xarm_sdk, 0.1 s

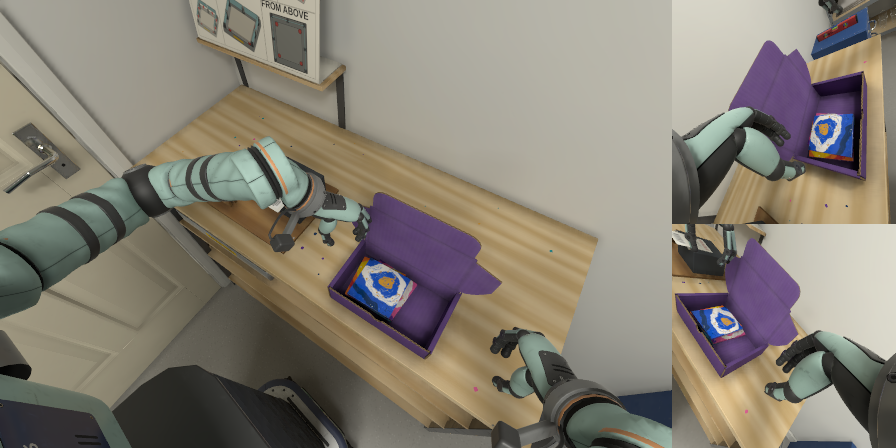R 462 -226 180, -8 16 -98, 90 44 0, 26, tips 13 20 105, 18 59 105, 3 58 105. L 473 65 168, -4 -2 -100, -85 53 2, 36, tips 13 -15 105, 18 -64 105, 3 -63 105. Base. Camera 281 -133 646, 36 40 -84, 68 -73 -6
right.set_servo_cartesian([461.9, -225.8, 179.5, 180.0, -10.1, 116.1])
right.set_gripper_position(277)
right.move_thumb(12.6, 19.7, 104.7)
right.move_index(18.0, 58.8, 105.3)
right.move_middle(3.1, 58.2, 105.1)
left.set_servo_cartesian([473.2, 65.4, 167.7, 178.7, -2.3, -122.2])
left.set_gripper_position(376)
left.move_thumb(12.8, -15.2, 104.8)
left.move_index(17.7, -63.6, 105.3)
left.move_middle(3.1, -63.3, 105.1)
base.move(0.0, 0.0, 0.0)

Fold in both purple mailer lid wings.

right.set_servo_cartesian([491.5, -216.9, 182.8, 179.5, -13.8, 111.6])
right.move_thumb(12.7, 19.7, 104.7)
right.move_index(18.3, 58.9, 105.3)
right.move_middle(3.1, 58.1, 105.6)
left.set_servo_cartesian([486.1, 79.0, 172.5, 180.3, -6.6, -114.8])
left.set_gripper_position(301)
left.move_thumb(12.7, -18.3, 104.8)
left.move_index(17.8, -60.5, 105.3)
left.move_middle(3.1, -60.4, 105.1)
base.move(0.0, -0.1, 0.0)
